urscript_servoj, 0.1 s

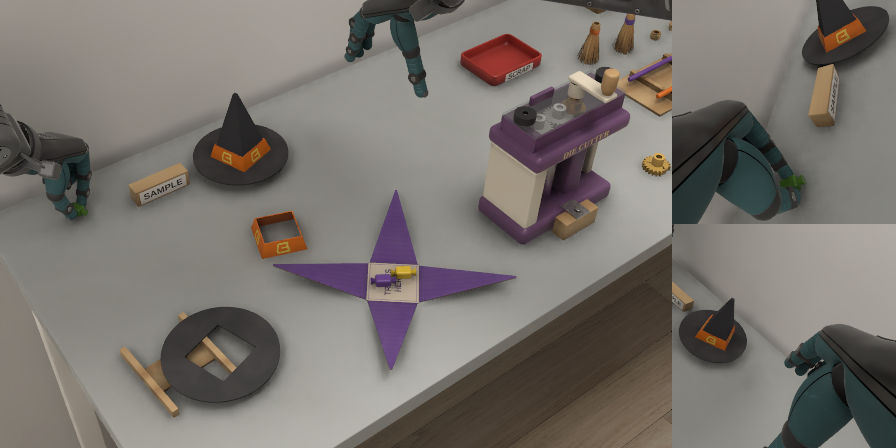R joints -49 16 -18 129 -8 -41 7, 221 -137 170, 1 0 -100, 94 34 1, 96, tips 15 -12 123, 21 106 124, 4 106 125, -13 107 122. L joints 15 56 -78 86 1 -4 44, 315 276 19, 0 0 -100, -72 69 0, 2, tips 15 -33 124, 16 -57 126, 7 -44 69, -10 -40 61. Torso joints 701. Base. Camera -628 335 826, 65 -31 -69, -43 -90 0
servoj([-0.8620, 0.2829, -0.3143, 2.2554, -0.1335, -0.7109, 0.1146]) # right
rq_move(0) # right
set_thumb([0.015, -0.012, 0.123]) # right
set_index([0.021, 0.106, 0.124]) # right
set_middle([0.004, 0.106, 0.125]) # right
set_ring([-0.013, 0.107, 0.122]) # right
servoj([0.2568, 0.9850, -1.3533, 1.5024, 0.0100, -0.0694, 0.7750]) # left
rq_move(249) # left
set_thumb([0.015, -0.033, 0.124]) # left
set_index([0.016, -0.057, 0.126]) # left
set_middle([0.007, -0.044, 0.069]) # left
set_ring([-0.010, -0.040, 0.061]) # left
set_torso([0.701])
set_base([0.000, 0.000, 0.0000])

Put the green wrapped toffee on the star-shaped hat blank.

servoj([-0.8631, 0.2833, -0.3139, 2.2559, -0.1337, -0.7106, 0.1148]) # right
servoj([0.1471, 1.0119, -1.2489, 1.6268, -0.0282, -0.1619, 0.7844]) # left
rq_move(255) # left
set_thumb([0.016, -0.046, 0.120]) # left
set_index([0.019, -0.043, 0.120]) # left
set_middle([0.006, -0.044, 0.066]) # left
set_ring([-0.010, -0.041, 0.058]) # left
